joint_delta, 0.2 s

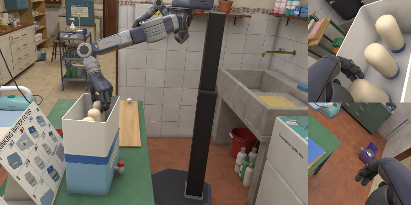R joints 83 59 -49 118 75 -101 -3, 387 -335 475, 0 0 -100, 94 33 0, 53, tips 15 13 124, 24 81 126, 7 81 125, -10 40 66, -21 39 59. L joints 72 84 -111 59 68 -94 134, 357 624 284, 1 0 -100, 80 -60 0, 54, tips 15 -12 125, 24 -81 126, 6 -81 126, -10 -40 66, -22 -39 60. Torso joints 822. Base. Camera -23 1652 740, 13 -92 -37, -98 -16 6

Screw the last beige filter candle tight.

R498506504499505497503499t500500500i501500500m500500500r500500500l500500500 L443481528360566428590489t500492500i500508500m500508500r500500500l500500500 T497 B500500500
